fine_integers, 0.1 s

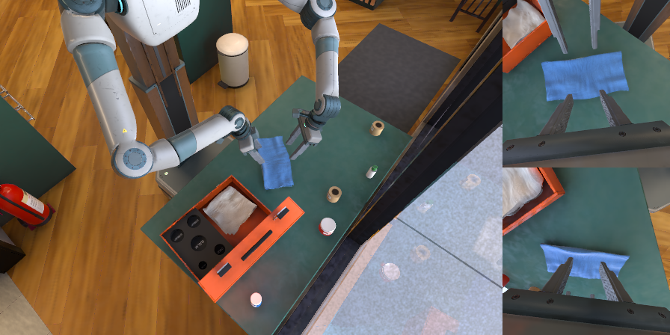R 520 -28 79, 24 28 -93, -75 66 0, 60. L 605 68 79, -25 -28 -93, -75 66 0, 60. Base. Camera 920 -534 1103, -33 37 -87, 76 65 -1
51954,-2819,7856,-11498,25375,2236,6031,60546,6823,7904,11459,-25369,2278,6037,0,0,0

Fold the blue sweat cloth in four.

53039,-1919,5032,-12058,24801,2488,6031,59237,5613,5093,11978,-24885,2573,6037,2,5,2
